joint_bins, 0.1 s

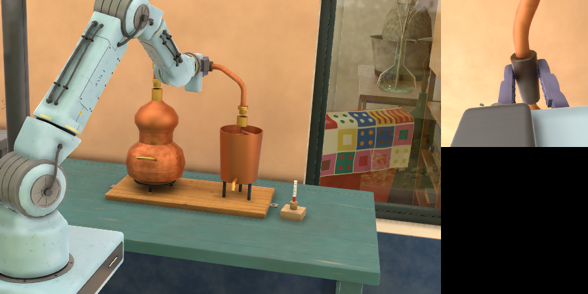R joints -59 31 20 97 8 -43 92, 253 684 419, 21 98 1, 1 1 -100, 29. Torso joints 496. Camera 640 -1081 669, -18 95 -27, 98 20 5

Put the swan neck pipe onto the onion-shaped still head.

128 129 128 129 128 126 128 0 128
